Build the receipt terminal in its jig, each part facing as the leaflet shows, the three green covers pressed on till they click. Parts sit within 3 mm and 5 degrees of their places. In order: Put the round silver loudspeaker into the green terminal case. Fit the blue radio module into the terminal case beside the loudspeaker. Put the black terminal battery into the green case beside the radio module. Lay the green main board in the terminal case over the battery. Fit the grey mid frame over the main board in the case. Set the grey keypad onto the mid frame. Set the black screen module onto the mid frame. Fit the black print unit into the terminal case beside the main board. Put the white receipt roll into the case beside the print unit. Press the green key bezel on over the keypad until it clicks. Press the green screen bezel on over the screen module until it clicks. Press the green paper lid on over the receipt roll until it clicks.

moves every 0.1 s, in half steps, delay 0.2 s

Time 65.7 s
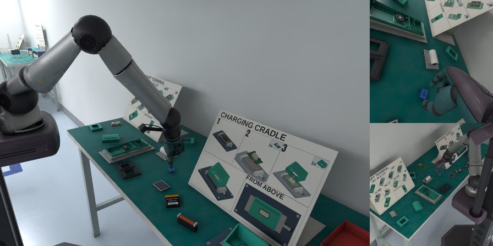C522 R485631484505599488501512599021t515521624i515572626m506543575r490541566l479539560e437510436

R499506498
hold
hold
hold
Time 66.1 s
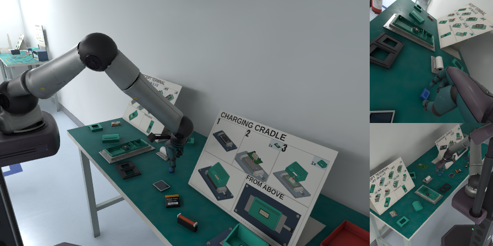C522 R485634483500600501473499596021t515521624i515572626m506543575r490541566l479539560e441519431

hold
hold
R497498503
hold
R497498503
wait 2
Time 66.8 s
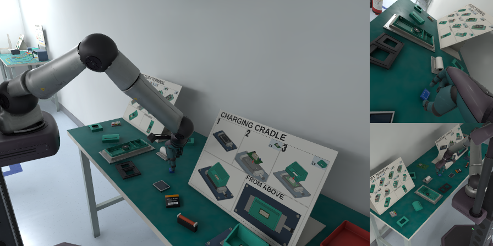C522 R485634484500600502473498596021t515521624i515572626m506543575r490541566l479539560e441519431

R498504501500508500500
R498510499498518501500
R498514499498522501500
R498516499499520498500
R498516499
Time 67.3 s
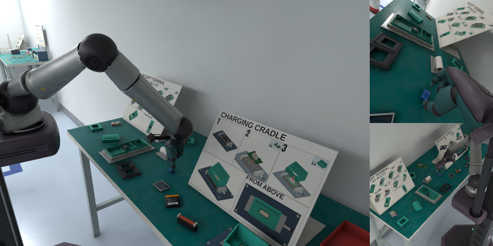C522 R484635484499600501477498597021t515521624i515572626m506543575r490541566l479539560e441519431

R496518501t500505500i500493499
R498514501500502500500
Rt500505500i500494500
Rt500505500i500496500
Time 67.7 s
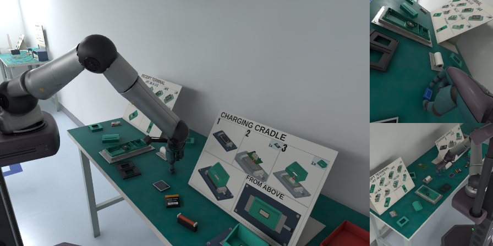C522 R484638484500600501485499599020t515522624i515571626m506543575r490541566l479539560e441520430

Ri500498500
Rt500502499i500497499
Rt500506498i501493498m500500499r500500499l500500499
Rt501511497i502489497m500500497r500500497l500500497
R496498499t501512497
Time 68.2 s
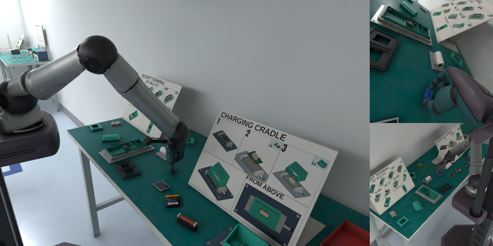C522 R484638484500600501486499599015t515525624i515565625m506543574r490541566l479539560e441520430

R490472503502506493500t500511498i501492498m500500497r500500497l501500497
R482442509508514483500m500500497r500500497
R462428521515522463500t501509498m500500497l501501498
R444438531521528449500m500500497r500500497l500500498
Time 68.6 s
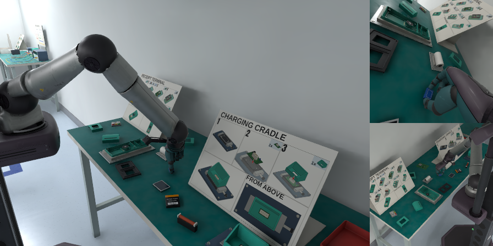C522 R484636484502600501488499599013t515526624i516564625m506543571r490540562l479540556e441519429

R435458534525530446500i501492498m500500497l500500498
R437474534528528449500m500500497r500501497l500500498
R439482535530528457500m500500497l500501498
R431484545535534470500m500500497r500501498l500501498
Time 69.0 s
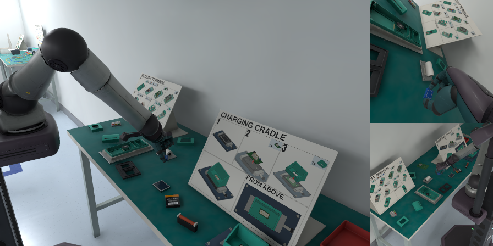C522 R477627489526596510500490599013t515526624i515564625m506543567r490540559l479540554e428515410

R418482557543542484500
R405484571547550504500m500501498r500501499l500501499e420758449
R396488582545556521500e445738502
R400492585530556544500e525646555
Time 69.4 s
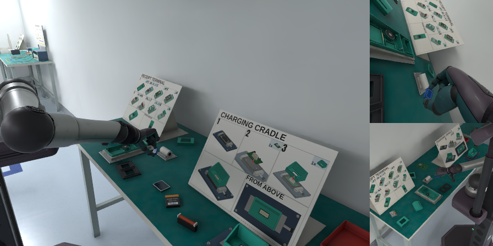C522 R464624498548585522519465592013t515526624i515564625m507544564r490541557l478541552e414553382

R410498580509554564500m500501500r499501499e598574596
R422506573486546572500e647518631
R426516565471540570500e651506656
R434526555469532554500e619512650
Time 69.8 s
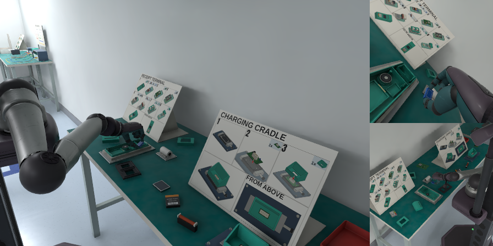C522 R447623512531592522558463573014t515526624i515564625m507545562r490542556l478542551e414583388

R445538544474524536500e579522626
R465536526482516519500e541522582
R483522513
hold
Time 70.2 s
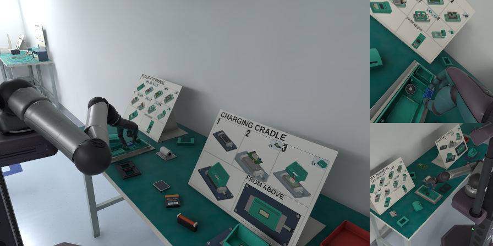C522 R435628521504600504577495563014t515526624i515564625m507545563r489543556l478542551e435586412

hold
hold
hold
hold
R499498498
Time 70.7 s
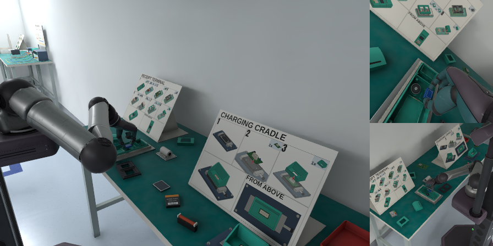C522 R434630522502600501579498562014t515526624i515564625m507545563r489543556l478542551e438588417

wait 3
R499500498
R502504499
R504508501498500501500
R502512501e507490502
R500512500e509482502
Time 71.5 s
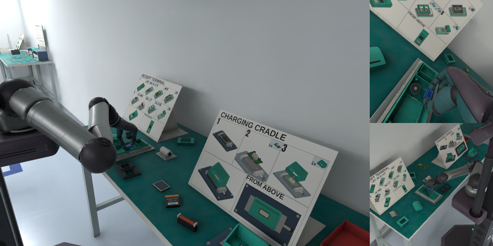C522 R435631521502600501579498562014t515526624i515564625m507545563r489543556l478542551e437588417

R498512499e510476499
R498512499e508480500
R498512499e506488498
R498512501
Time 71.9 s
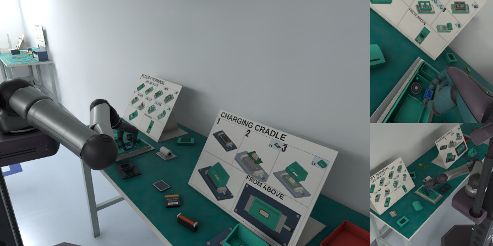C522 R435633522501600500579499562014t515526624i515564625m507545563r489543556l478542551e439585417

hold
hold
R499500498
hold
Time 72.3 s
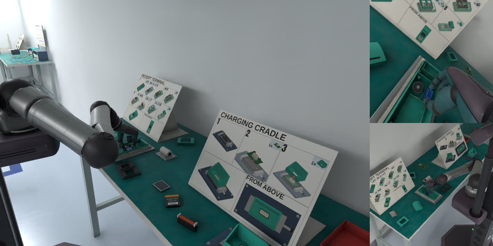C522 R435635522501600500579499562014t515526624i515564625m507545563r489543556l478542551e439584418

hold
Rt500505499i500495499
R500498500t500501500i500499500
Rt500498500i500502500
R500496500t500497500i500504500
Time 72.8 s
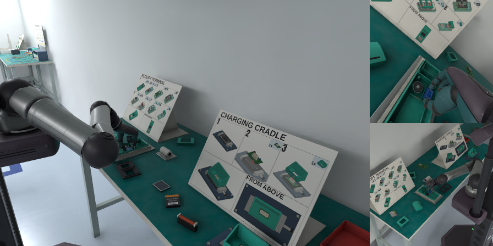C522 R435635522501600500579499562014t515526624i515564625m507545563r489543556l478542551e439584417

R498494499i500503500
R498490499
Rt500501500
Ri500501500
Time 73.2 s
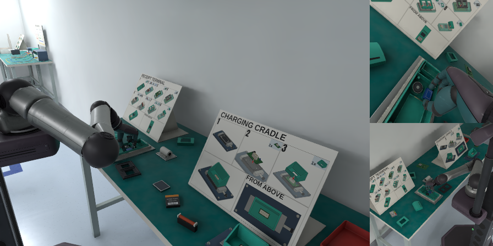C522 R435634522501600500579499562018t515523624i515566625m507545563r489543556l478542551e439584417

Ri500502500m500499504r500500503l501498502
Ri500502500m500498507r500499504l500499503
Ri500502500m500498507r501497504l501498506
Rm500500505r501498504
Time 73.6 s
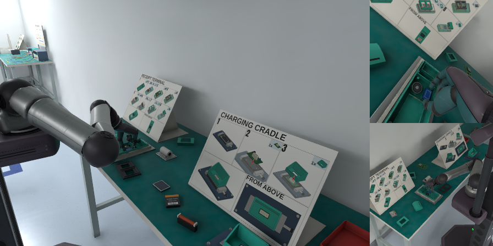C522 R435634522501600500579499562018t515523624i515568625m507545563r489543556l478542551e440583417

Rm500500502
R503484495502500499500i500502500m500500502r500500502
R507456486504502499500m500500501r499500502e494484479
R510446483505504497500i499502500e502458477
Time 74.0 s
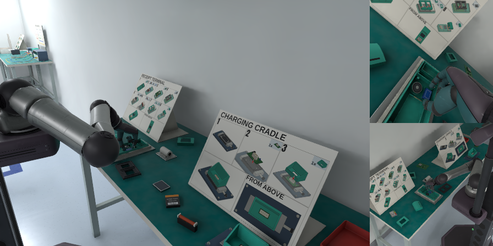C522 R435633522501600500579499562018t515523624i515569625m507543571r491540562l479539557e440583417

R505462486l500500501e513432488
Ri500499500m500500501r500500502e525408502
Ri500499500m500500502l500500501e527398516
Rl500500501e524394520
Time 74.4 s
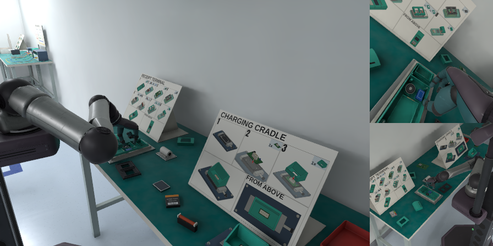C522 R436627519503600502580496560019t515523624i515571625m507543572r490540564l479539558e440577414

hold
Re516388529
Re512382538
Re509372547
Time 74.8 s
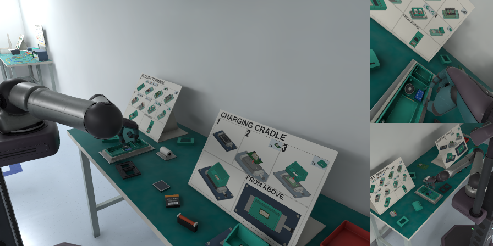C522 R436626520503600502580496560018t515523624i515571625m507543574r490540565l478539559e444560417

Re501394543
Re496400547
Re493406550
R501498496t500495500i500504500e486410549
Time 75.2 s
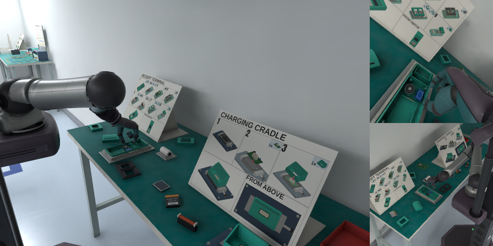C522 R436626519503600502580496560018t515523624i515571625m507543574r490540566l478539559e446540424

R517490464511504487500t500489500i500511500e476438496
R540480425525510470500e464490410
R554478392533516454500i500506500e456550350
R558482383536518443500e446598338
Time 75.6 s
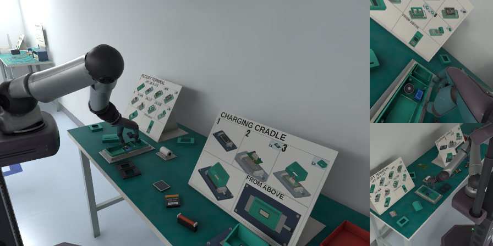C522 R437626518505600504580494560026t515519624i515575625m507543574r490540566l478539559e444525431

R560490383528522441500e443596358
R564494382517524448500e436570385
R571498378504528462500e435528410
R576500374498530478500e434490431
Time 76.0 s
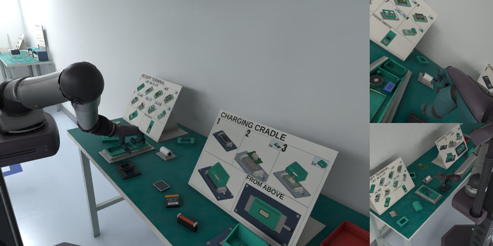C522 R449623500535592520578460547035t515513624i515581625m507543574r490540566l478539559e435536406

R578500374494530491500e434456447
R580498375495528503500e434434462
R578500380497524521500e430410477
R577500386505520540500
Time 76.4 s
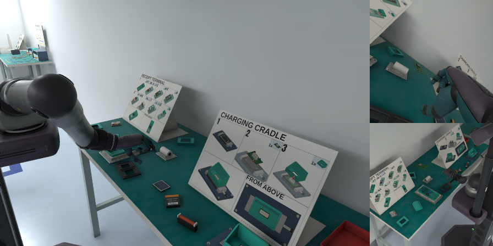C522 R462622478553584514577446534035t515512624i515581625m507543574r490540566l478539559e424537393

R571502394513514555500
R567506403519510563500
R563514409525508564500
R560526414526508559500
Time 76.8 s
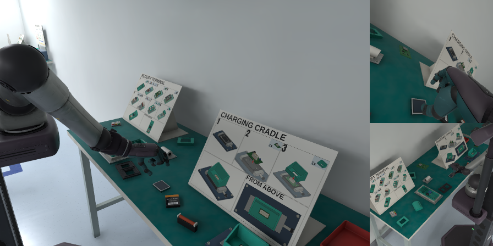C522 R476624458537593509590462523035t515512624i515581625m507543574r490540566l478539559e412519390

R547538429523506546500
R531548452517506531500
R514544476
R504528491
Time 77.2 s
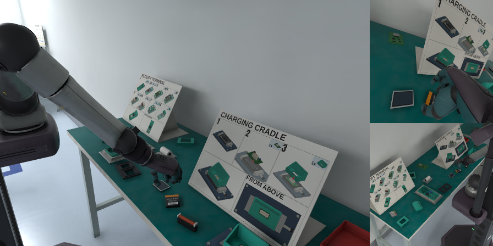C522 R485628443503597522599493515035t515512624i515581625m507543574r490540566l478539559e410513393

R499510498501500502500
hold
hold
R498500501
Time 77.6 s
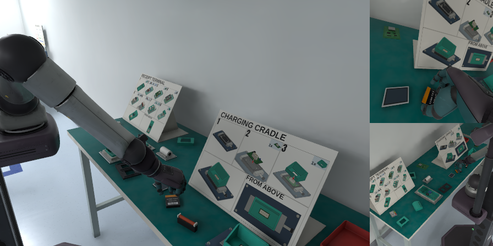C522 R487634440497596526599500513035t515512624i515581625m507543574r490540566l478539559e412517392

R498508501499500498500
R498518501498502499500
R498524501
R498522501t500506500i500495500
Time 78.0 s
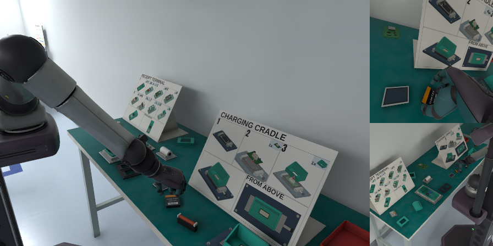C522 R487635440497596526599500513035t515512624i515581625m507543574r490540566l478539559e413517392

R498514501
R498508501i500495500
Rt500504500i500495500
Ri501500500
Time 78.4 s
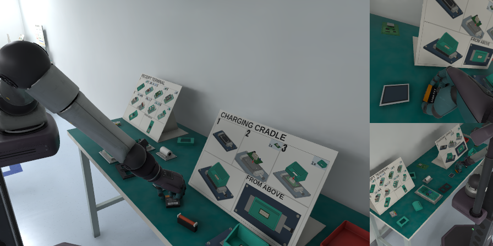C522 R487638439497597525599500513028t515517624i515577625m507543574r490540566l478539559e414520392

Rt499500500i500499500
Rt500507499i501492499m500500499r500500499l501500499
Rt500514498i501484497m500500497r500500497l501500497
R498496501t501518496i502481496
R497470503501502496500t501519496i502483496m500500497r500500497l501500497
R492438508499506490500t501520496i502482496m500500497r500500497
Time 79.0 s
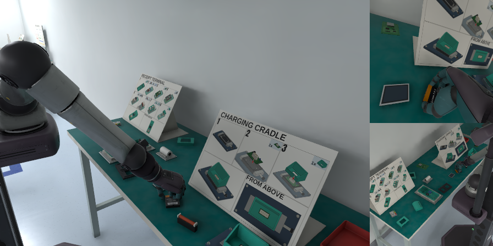C522 R487638439497597525599500513026t516518624i515574625m507543573r490540564l479539558e414520392

R476414527492514477500m500500497l500501498
R460410546486522464500m500500497r500501497l500500498e465436518
R445428564484528455500m500500497l500500498e484468510
R438446570485530450500e513512501
